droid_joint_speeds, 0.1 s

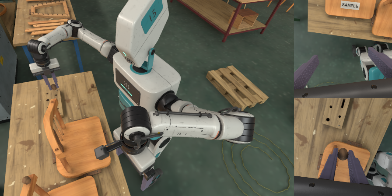R joints 119 70 -105 109 -77 99 -43, 403 -358 341, -1 -1 -100, -99 14 1, 25. L joints -8 131 34 99 135 -102 30, 355 335 519, 0 0 -100, 0 -100 0, 128. Torso joints 391. Base. Camera 498 508 1111, -47 -48 -74, -78 62 9

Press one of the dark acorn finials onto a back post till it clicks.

[-0.16, -0.61, 0.06, -0.28, 0.06, -0.21, 0.74, 0.99, 0.00, 0.00, 0.00, 0.00, 0.00, 0.00, 0.00, 0.00, 0.000, 0.000, 0.000, 0.00]
